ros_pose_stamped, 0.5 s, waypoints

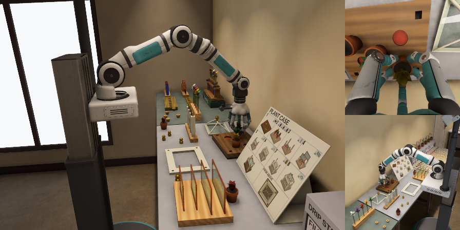R 704 85 898, -1 1 -100, 87 50 0, 41, tips 0 -28 146, 27 -8 146, 17 23 146, -17 22 146, -27 -9 146. Base. Camera 159 -1187 1430, 14 94 -31, 99 -16 -5
pose: {position: {x: 0.7039, y: 0.0851, z: 0.8984}, orientation: {x: -0.500, y: -0.866, z: -0.002, w: 0.004}}
gripper: {position: 0.0405}
thumb: {thumb_x: 0.0000, thumb_y: -0.0284, thumb_z: 0.1462}
index: {index_x: 0.0273, index_y: -0.0083, index_z: 0.1464}
middle: {middle_x: 0.0166, middle_y: 0.0230, middle_z: 0.1464}
ring: {ring_x: -0.0167, ring_y: 0.0225, ring_z: 0.1458}
little: {little_x: -0.0265, little_y: -0.0087, little_z: 0.1463}
base: {forward: 0.0000, left: 0.0000, turn_left: 0.000}

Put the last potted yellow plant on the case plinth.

pose: {position: {x: 0.7038, y: 0.0849, z: 0.8858}, orientation: {x: -0.500, y: -0.866, z: -0.002, w: 0.004}}
gripper: {position: 0.0332}
thumb: {thumb_x: 0.0000, thumb_y: -0.0275, thumb_z: 0.1457}
index: {index_x: 0.0259, index_y: -0.0078, index_z: 0.1459}
middle: {middle_x: 0.0156, middle_y: 0.0220, middle_z: 0.1459}
ring: {ring_x: -0.0162, ring_y: 0.0211, ring_z: 0.1453}
little: {little_x: -0.0251, little_y: -0.0082, little_z: 0.1458}
base: {forward: 0.0006, left: 0.0003, turn_left: 0.000}
